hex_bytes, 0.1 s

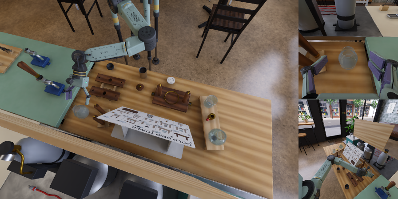R -434 733 303, -23 61 -76, -96 0 29, 109. Base. Camera 843, -3 92 39, 100 3 0

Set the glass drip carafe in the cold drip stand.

7B97FC87F800800800171800800800
